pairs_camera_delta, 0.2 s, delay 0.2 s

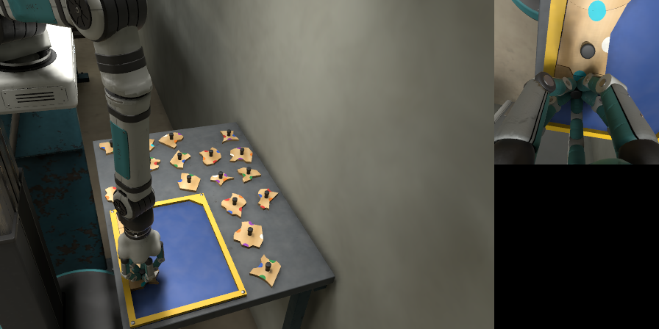R -264 270 1042, -9 78 62, 95 25 -19, 14, tips 0 -14 146, 13 -4 146, 8 12 146, -9 12 146, -15 -5 146. Base. Camera 1751, 9 -78 -62

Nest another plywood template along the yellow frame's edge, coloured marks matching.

position x=+2 y=-16 z=-12 rotation rx=+0.0 ry=+0.3 rz=+0.4 grip=+10 thumb thumb_x=+0 thumb_y=-5 thumb_z=+0 index index_x=+4 index_y=-2 index_z=+0 middle middle_x=+3 middle_y=+4 middle_z=+0 ring ring_x=-3 ring_y=+4 ring_z=+0 little little_x=-4 little_y=-2 little_z=+0
